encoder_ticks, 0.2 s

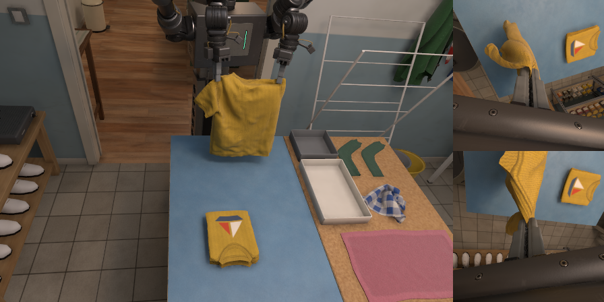R joints 143 21 -121 94 -71 36 55, 551 -193 1281, 22 3 -98, 94 26 22, 2. L joints 139 0 -127 74 -57 48 43, 595 48 1282, 19 -11 -98, 79 -57 22, 2. Torso joints 779. Base. Camera 1533 -527 1889, -67 29 -68, 29 95 11
3670,2283,673,3122,1245,2461,2678,2,3633,2049,605,2892,1401,2592,2539,2,779,0,0,2048

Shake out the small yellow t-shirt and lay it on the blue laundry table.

3669,2271,662,3087,1241,2474,2651,3,3630,2029,583,2850,1401,2622,2514,1,780,0,0,2048
